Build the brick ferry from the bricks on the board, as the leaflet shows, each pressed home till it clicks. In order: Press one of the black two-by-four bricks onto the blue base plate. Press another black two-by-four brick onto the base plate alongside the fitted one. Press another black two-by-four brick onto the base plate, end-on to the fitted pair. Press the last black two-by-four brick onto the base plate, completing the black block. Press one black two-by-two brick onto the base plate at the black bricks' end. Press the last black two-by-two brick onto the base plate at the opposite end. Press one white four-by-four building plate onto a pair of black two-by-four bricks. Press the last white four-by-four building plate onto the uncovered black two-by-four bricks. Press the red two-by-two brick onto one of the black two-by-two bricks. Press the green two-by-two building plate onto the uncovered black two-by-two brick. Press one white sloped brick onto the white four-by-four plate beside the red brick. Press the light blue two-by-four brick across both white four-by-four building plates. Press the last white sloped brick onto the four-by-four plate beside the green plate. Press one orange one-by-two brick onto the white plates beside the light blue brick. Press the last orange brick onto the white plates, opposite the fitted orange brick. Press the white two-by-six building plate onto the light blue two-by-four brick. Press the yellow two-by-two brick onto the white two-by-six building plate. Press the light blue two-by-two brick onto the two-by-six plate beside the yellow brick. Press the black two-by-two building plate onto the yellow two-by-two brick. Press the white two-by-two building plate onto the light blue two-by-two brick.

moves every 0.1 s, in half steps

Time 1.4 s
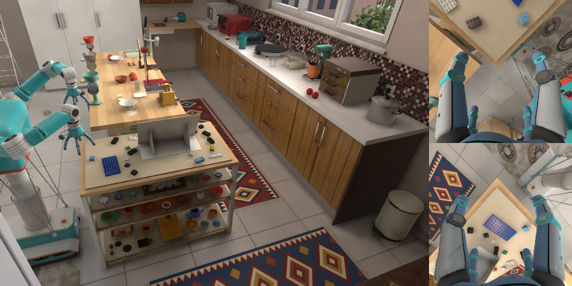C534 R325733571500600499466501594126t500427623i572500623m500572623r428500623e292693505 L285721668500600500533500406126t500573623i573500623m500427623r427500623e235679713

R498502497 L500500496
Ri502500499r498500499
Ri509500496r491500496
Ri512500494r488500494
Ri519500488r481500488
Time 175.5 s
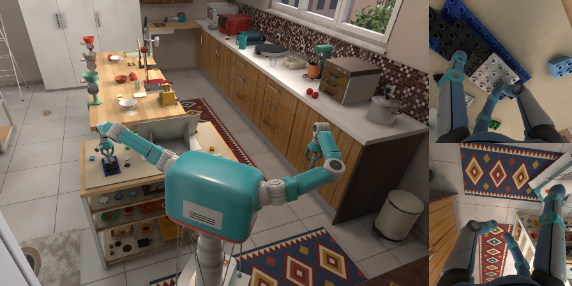C534 R654752582500600500405500531019t500484623i592500612m500516623r404500609e650715512 L340788623501600501409501458000t500504623i575500622m500496623r423500621e382709570

L501490497t500488493m500517489r502500501
L506494487t500487492m500519487r502500501
L511498475t500486491m500520486
L513500467
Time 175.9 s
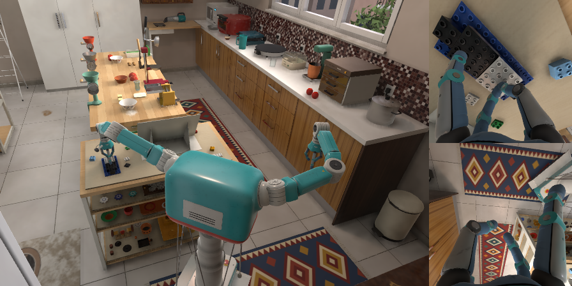C534 R654752582500600500405500531019t500484623i592500612m500516623r404500609e650715512 L342786620501600501409501458000t500504623i575500622m500496623r425500622e381706566

L513504467
L509510479
L502516492t500489493i497500501m500515490r503500501
L499518498t500497498i496500502m500505497r504500501
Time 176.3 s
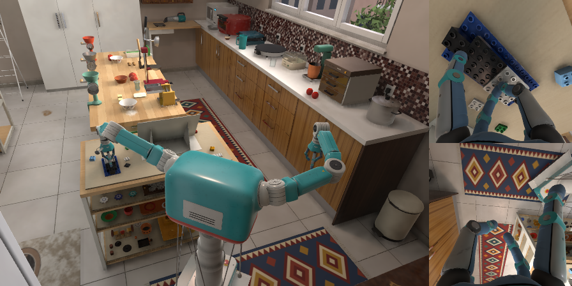C534 R654752582500600500405499531019t500484623i592500612m500516623r404500609e650715512 L344788616501600501409501458000t500504623i574500622m500496623r426500623e380703562

L500518500t500498498i502500499m500503497r498500499
L500526500t500493495i508500496m500510493r492500496
L499534498t500488492i507500497m500517488r493500497
L499540498t500487492i503500499m500518489r497500499
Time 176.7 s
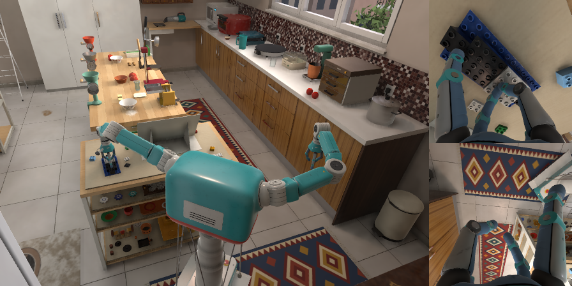C534 R654753582499600500405499531019t500484623i592500612m500516623r404500609e650715512 L344789616501600502409501458000t500503622i580500620m500496620r421500620e380704563

L497540499i498500501r501500501
L497542499i498500501r503500501
Lt500487493i498500501m500518490r503500501
Li498500501
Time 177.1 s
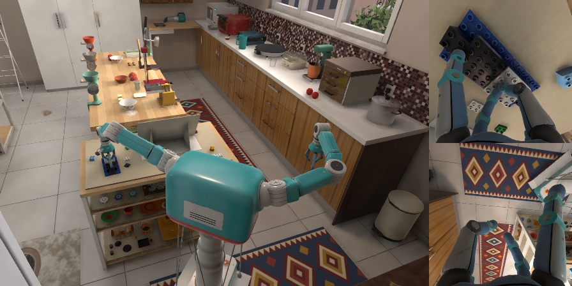C534 R655753582499600500405499531019t500484623i592500612m500516623r404500609e650715512 L344789616500600502409501458000t500503622i578500621m500496620r424500621e380704563

Lr501500501
R492496502t500501500m500499500 L500540500
R497494495499502498500t500505498i503500497m500494497r501500501 L500530500
R503488482499506498500t500501500i504500496m500499500r500500499 L500518500t500487492i499500500
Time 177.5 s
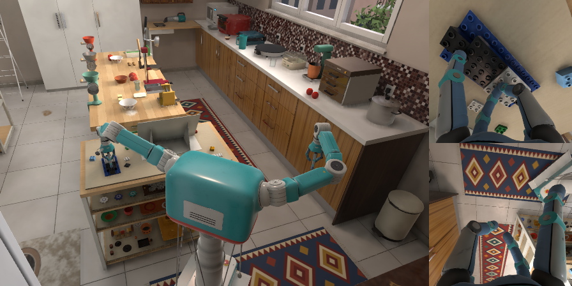C534 R655752581500600500405500532013t500487622i592500612m500514622r404500609e650715511 L344789616501600502409501458000t500503622i576500622m500497621r424500622e380704563

R513480458500510500500 L499506498
R522474439500510500500 L497496499
R530464420500512500500r497500497 L497492499
R536458410500512500500r497500497 L502488499t500488493m500516490
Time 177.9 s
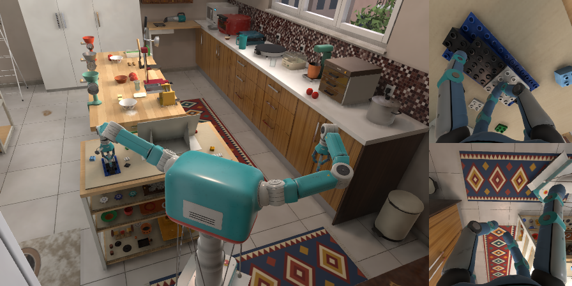C534 R660745567500600500408500540016t500485623i592500612m500515623r406500611e653712499 L344787616501600501409501458000t500504623i575500622m500496622r424500622e380703562

R537454404500512500500 L510480497500504500500t500487492m500518488
R537454404500512500500 L519472493500508500500t500486491m500519487
R538454406500512500500 L538462490500512500500
R538458406498512501500 L558454485500514500500
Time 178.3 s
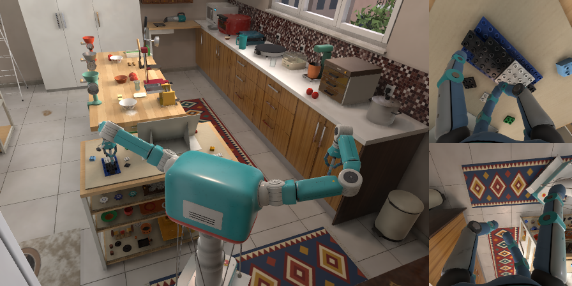C534 R668735546500600500413500549016t500485623i592500612m500515623r407500611e654706481 L350780615501600501406501465000t500504623i575500622m500496622r424500622e379699557

R538470406500512500500 L573450483500516500500e496470438
R538482406500512500500 L582450482500518500500t500489493i497500501m500515490r502500500e498476441
R536492407500512500500 L587450482500516500500t500496497i495500502m500505497r503500501
R536500407500512500500 L588450484498516501500t500497498i502500499m500503498r498500499
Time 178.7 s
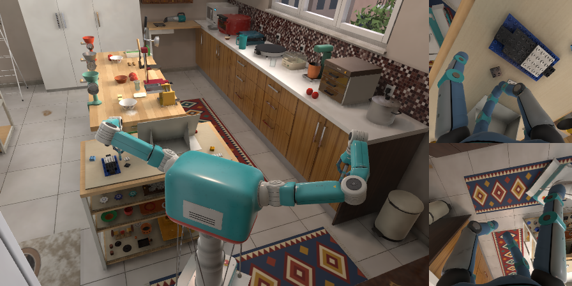C534 R676731526500600501417499556016t500485623i592500612m500515623r407500611e651701464 L368768611500600501403500476000t500505623i573500623m500496623r426500623e379693544

R538502406498512501500 L588450488499518498500t500497498i508500497m500503498r493500497
R538502406498512501500 L586450489499518498500t500497498i510500495r491500496
R538502406500512500500 L587450491499516498500i508500496r492500496e501494478
R538502406500512500500 L588452493500516500500i506500497r494500497e499500487
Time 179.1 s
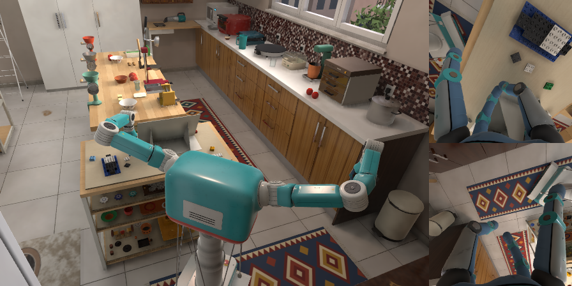C534 R684731505499600500423499564016t500485623i592500612m500515623r407500611e644695450 L387757608500600500401500489000t500505623i582500618m500495623r417500619e379690538

R536502407499512498500 L589466494500518500500t500497498i504500498m500503498r496500497
R537504409499512498500 L588480495499518498500i502500498r497500498
R539504408500512500500 L587492498499518498500i502500499r497500498
R537502409500512500500e480496474 L588500500501516497500i501500499r499500499
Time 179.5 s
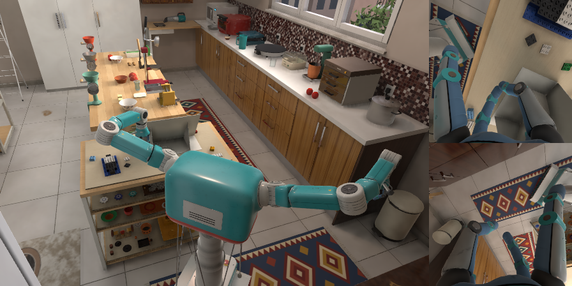C534 R692731485499600501429499570016t500485623i592500612m500515623r407500611e637691441 L406753607500600500400500503000t500505623i587500616m500495622r413500616e380690540

R532502416500512500500 L588504500500516500500r499500499
R528502428500512500500 L589502502500518500500i501500499
R519502449497510499500 L588502504499518498500i500500499r501500500
R512502470497506499500 L587502507499518498500r501500500
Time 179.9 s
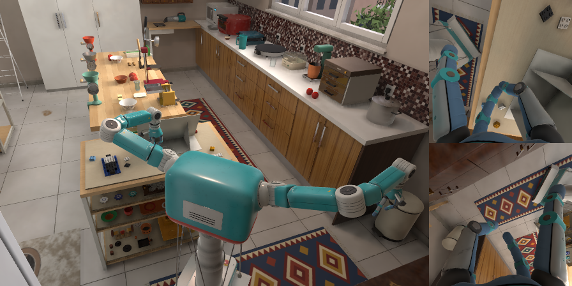C534 R697731472500600500435500576016t500485623i592500612m500515623r407500611e634690438 L426753607500600500401500516000t500505623i586500616m500495622r414500616e380693550

R505502485 L587504507500516500500
L588504509502516499500
L589502511502518499500i501500500
L588502512500518500500t500498498
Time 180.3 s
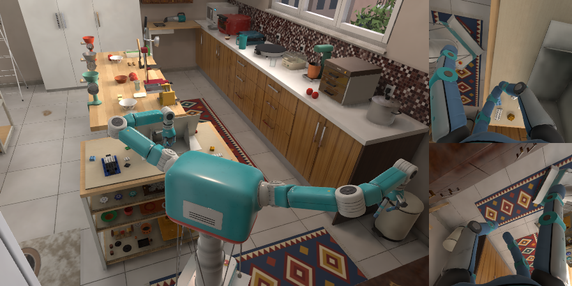C534 R697731470500600500435500576016t500485623i592500612m500515623r407500611e634690438 L445753609500600500404500529000t500505623i587500615m500495622r414500616e383699567

L587502514500516500500e541528590
L587502514499516498500
L588502516500518500500
R500504500 L588504516500518500500
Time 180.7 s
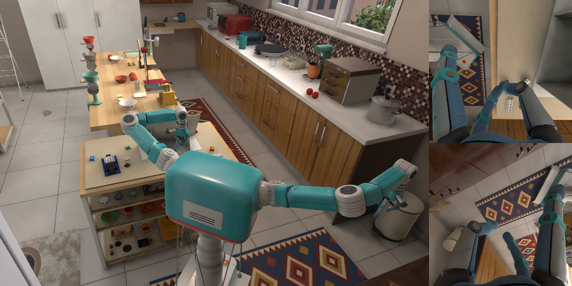C534 R697731470500600500435500576016t500485623i592500612m500515623r407500611e634690438 L464753612500600500409500541000t500506622i587500616m500495622r414500616e394705586

L587502519500516500500
L585502520500516500500
L578502519500518500500
L566502517502518499500
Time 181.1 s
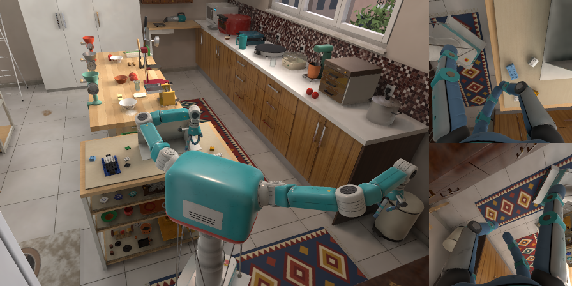C534 R698731471500600500435500576016t500485623i592500612m500515623r407500611e634690438 L481753616499600500415500552000t500506622i587500616m500495622r414500616e410710601

L546502512502512499500
L527502507500508500500
L511502503
hold
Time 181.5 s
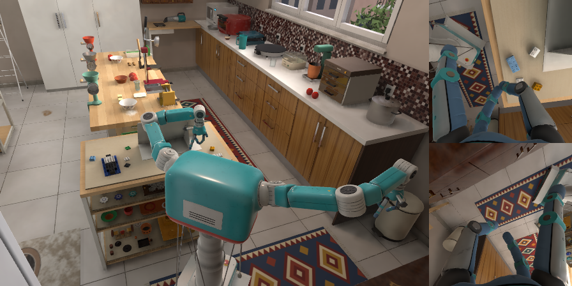C534 R698731471500600500435500576016t500485623i592500612m500515623r407500611e634690438 L487753618499600500418500557000t500506622i587500616m500495622r414500616e417711605

Lt500497499
hold
hold
hold
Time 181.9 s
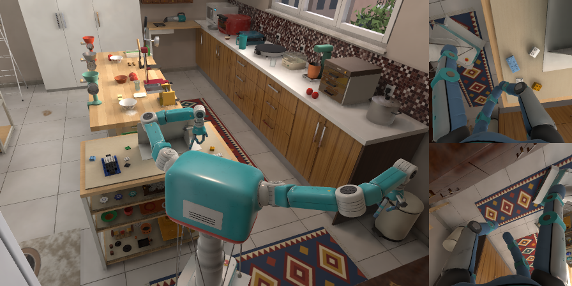C534 R697731471500600500435500576016t500485623i592500612m500515623r407500611e634690438 L487753618499600500418500557000t500506623i587500616m500495622r414500616e417711605

R498502497
R496502498
R496500498
hold
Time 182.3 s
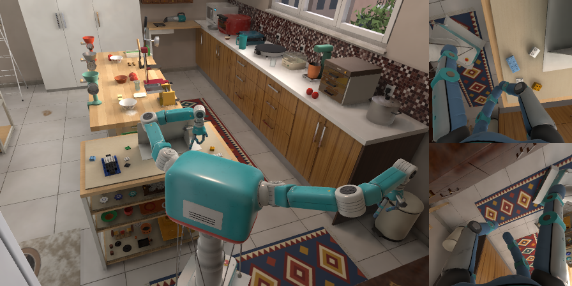C534 R697731470500600500435500576016t500485623i592500612m500515623r407500611e634690438 L487753618499600500418500557000t500506623i587500616m500495622r414500616e417711605

hold
hold
B500500501
B500500504
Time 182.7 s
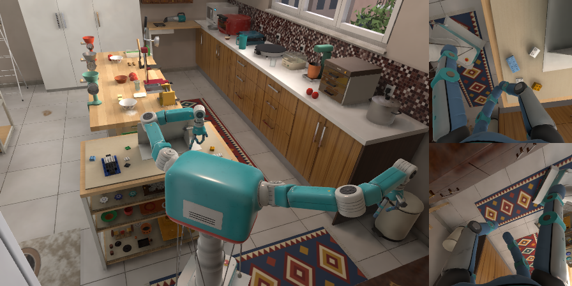C534 R697731470500600500435500576016t500485623i592500612m500515623r407500611e634690438 L487753618499600500418500557000t500506623i587500616m500495622r414500616e417711605

B500500509
B500500515
B500500520
B501501524
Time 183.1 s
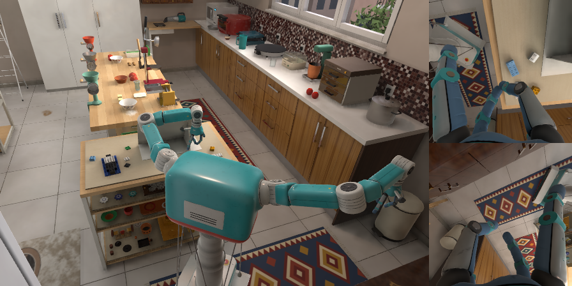C534 R698731478500600500432500573016t500485623i592500612m500515623r407500611e636690442 L482753617499600500415500553000t500506623i587500616m500495622r414500616e414711601

R500502500 B501502527
B501502531
B500503535
R500502500 L499502498 B501504538
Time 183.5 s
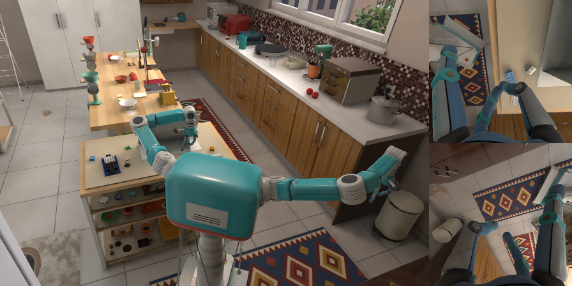C534 R700731496500600500425500567016t500485623i592500612m500515623r407500611e641690454 L472753614499600500411500545000t500506623i587500616m500495622r414500616e405711592

R498502501 B501505542
B501506547
B501507550
B501509552
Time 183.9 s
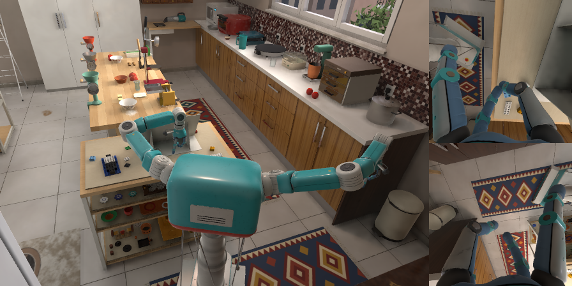C534 R699731525500600500416500555016t500485623i592500612m500515623r407500611e647690473 L456753608499600500405500532000t500506623i587500616m500495622r414500616e394711578

R499502503 L498502501 B500510554
B500511558
B499513560
L498504501 B499514563
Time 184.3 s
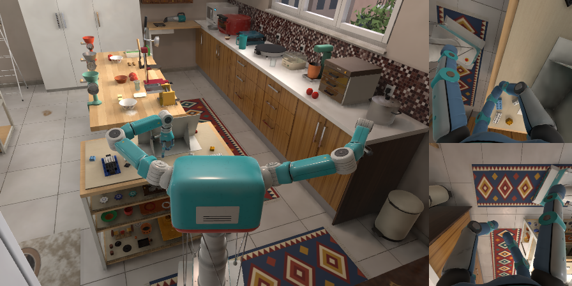C534 R693731559500600500408500539016t500485623i592500612m500515623r407500611e651690499 L439753597500600500401500514000t500506623i587500616m500495622r414500616e383711557

R500502500 B499516567
B499518569
R498502501 B499520569
B498522571
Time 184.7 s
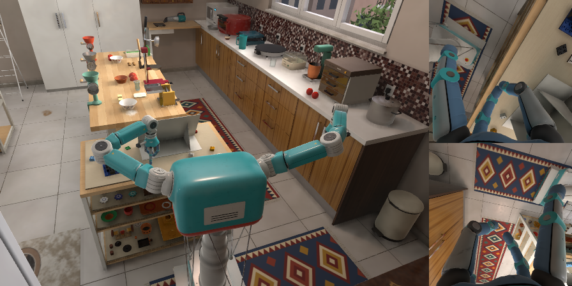C534 R676731601500600500402500518016t500485623i592500612m500515623r407500611e649690531 L420753581500600500400500492000t500506623i587500616m500495622r414500616e375711530

B498524571
B498527576
L499502498 B499529579
R498502501 B500531580
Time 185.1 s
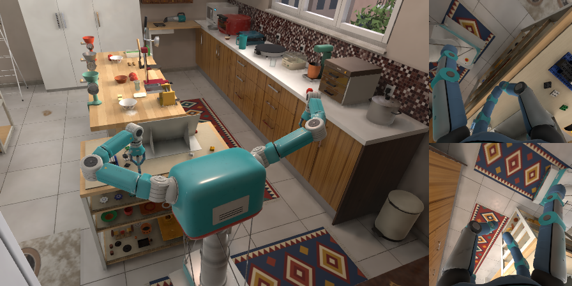C534 R649731638500600500400500494016t500485623i592500612m500515623r407500611e639690564 L405753558500600500405500469000t500506623i587500616m500495622r414500616e373711499

B501533581
Lm500502498 B502536579
L499502498 B503538580
B505541584
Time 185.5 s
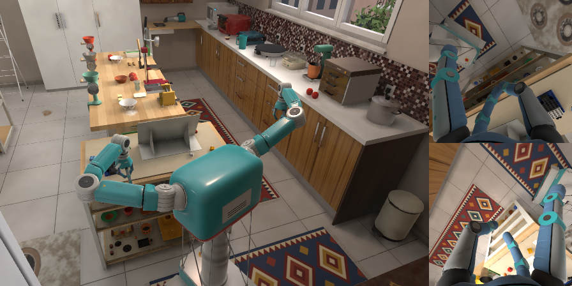C534 R612731670500600500405500469016t500485623i592500612m500515623r407500611e621690595 L395753531500600500416499446000t500505623i587500616m500495622r414500616e379711466

R497502499 Lm500503499 B507543585
Lm500503499 B508544579
B509545572
R504502500 L501500502 B509548566
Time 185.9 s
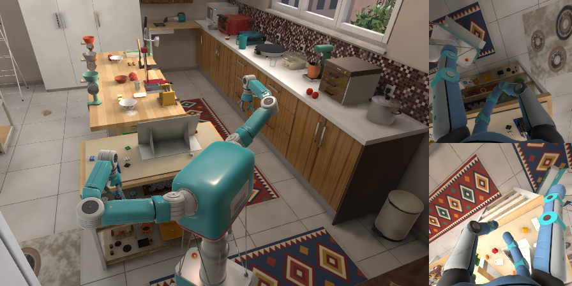C534 R559731694500600500417500444016t500485623i592500612m500515623r407500611e589690625 L391753500500600500435500424000t500505623i587500616m500495622r414500616e394711433

B508550565
B507551566
B506554564
B506556562
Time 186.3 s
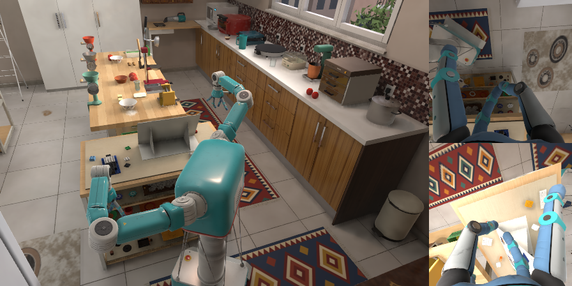C534 R509731703500600500434500425016t500485623i592500612m500515623r407500611e555690644 L393753474500600499455500410000t500505623i587500616m500495622r414500616e413711409

B505558561
B505560560
R502502499 B505562558
B505564555
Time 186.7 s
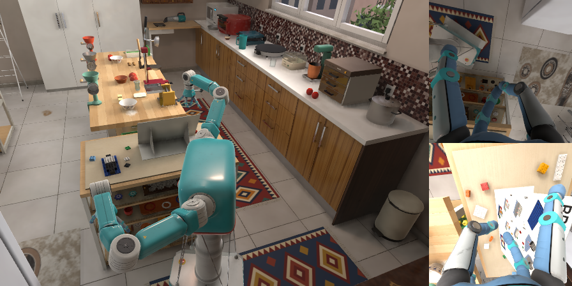C534 R461731700500600500453500412016t500485623i592500612m500515623r407500611e519690653 L401753450500600500477500403000t500505623i587500616m500495622r414500616e436711392

B503565553
B503567550
B503570547
B502571544
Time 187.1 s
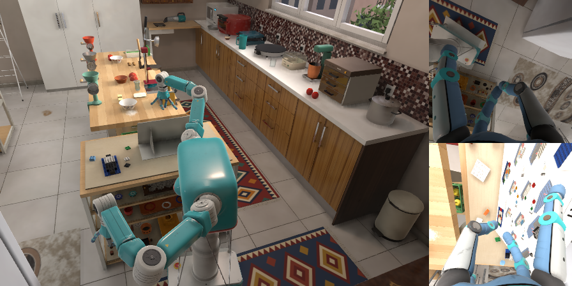C534 R419731688501600500472500404016t500485623i592500612m500515623r407500611e485690654 L412753431500600500498500400000t500505623i587500616m500495622r414500616e458711381

B501573542
R503502501 B501575538
B501576534
B500578531
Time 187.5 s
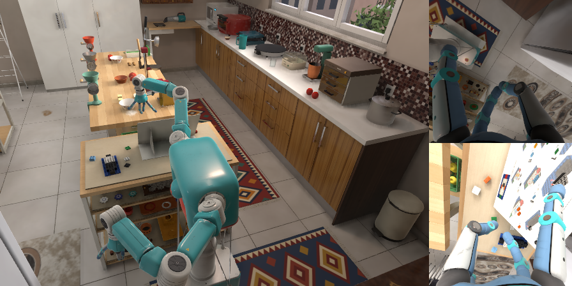C534 R387731672501600500489500401016t500485623i592500612m500515623r407500611e457690649 L423753418500600500515500401000t500505623i587500616m500495622r414500616e478711376

B499579527
R503502501 L500502500 B499581523
R503502501 B499582519
B499584515
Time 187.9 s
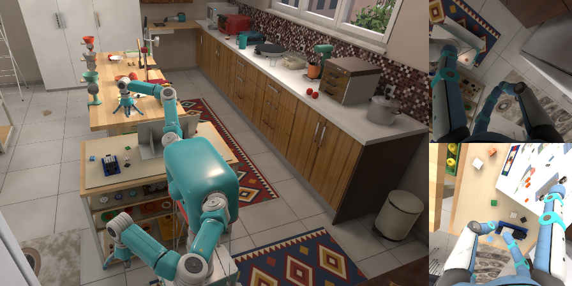C534 R373731663501600500497500400016t500485623i592500612m500515623r407500611e440690644 L428753412501600500522500403000t500505623i587500616m500495622r414500616e491711375

B499584523
B499583547
B502583551
R492504491 B505583540
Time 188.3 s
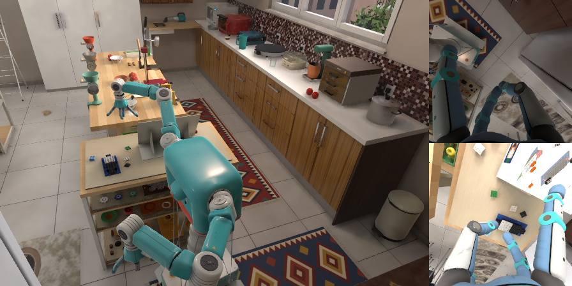C534 R359731650500600499508499400016t500485623i592500612m500515623r407500611e432690640 L442752407500600499533499406000t500505623i587500616m500495622r414500616e502711376

B509583513
R499500498 B509584490
R508500509 B507584484
Lm500504498
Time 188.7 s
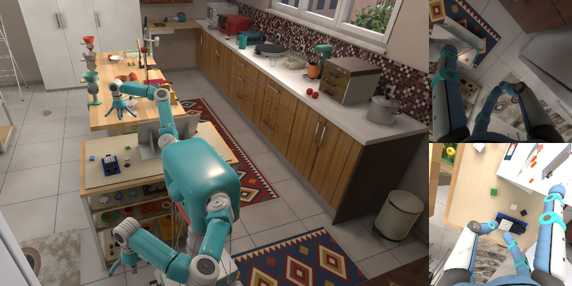C534 R364731654500600500503500400016t500485623i592500612m500515623r407500611e431690639 L436752407500600500529500404000t500505623i587500616m500495622r414500616e501711374

hold
R492504491500500500500
hold
L500502500501500502500
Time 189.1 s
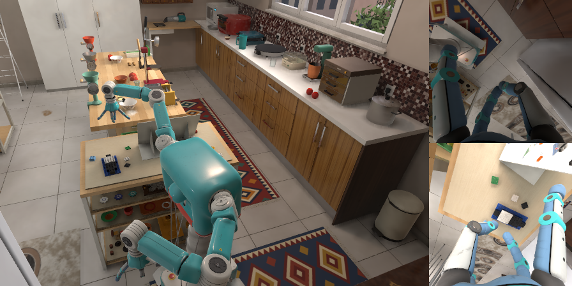C534 R351731642500600500512500401016t500485623i592500612m500515623r407500611e424690635 L444753403500600500537500407000t500505623i587500616m500495622r414500616e509711375

hold
R504500502
L501502502
L503500501
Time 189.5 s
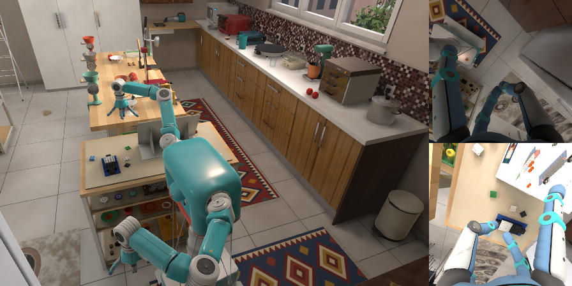C534 R364731653500600500503500400016t500485623i592500612m500515623r407500611e434690640 L437753407500600500529500404000t500505623i587500616m500495622r414500616e500711374

hold
R499500498 L499504498 B498500494
R501500502 Lm500503499 B491501480
B483501486
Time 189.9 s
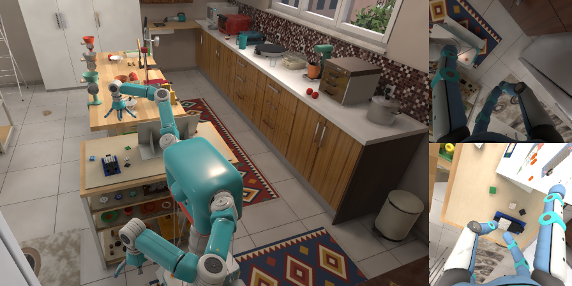C534 R366731654500600500505500400016t500485623i592500612m500515623r407500611e432690639 L441753408500600500531500405000t500505623i587500616m500495622r414500616e507711376

B476501491
B468498517
B458497524
B450497524
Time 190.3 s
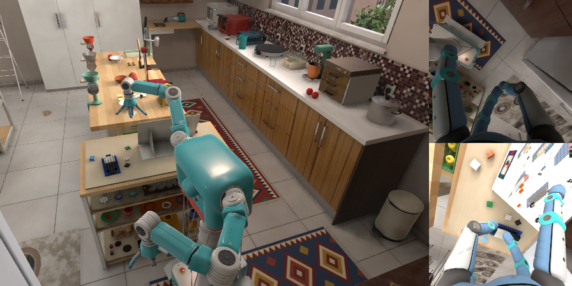C534 R378731660500600500505500400016t500485623i592500612m500515623r407500611e447690647 L456753415500600500531500405000t500505623i587500616m500495622r414500616e517711383

R506500503 Lm500503498 B442498521
B437498522
B434498524
B432498525
